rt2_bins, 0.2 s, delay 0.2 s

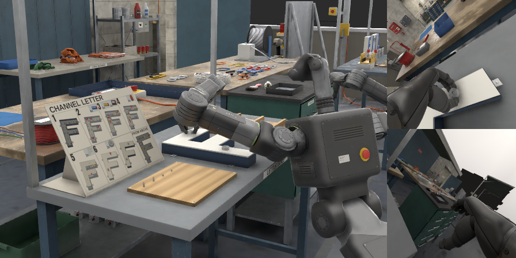R 480 -395 161, 60 -22 -77, 72 -26 64, 86, tips 15 -4 124, 21 98 125, 4 97 125, -13 98 122, -27 94 107. L 538 322 47, 0 0 -100, -77 -63 0, 19, tips 16 -28 124, 24 -63 125, 6 -61 125, -10 -40 59, -21 -40 54. Base. Camera -1150 1290 566, 84 -49 -25, -50 -86 1

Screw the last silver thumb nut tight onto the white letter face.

0 128 128 128 128 128 128 26 128 128 128 128 128 128 128 128 128 128 128 128 128 128 128 128 128 128 128 128 49 245 128 128 128 128 128 128 128 128 128 128 127 127 128 128 128 128 128 128
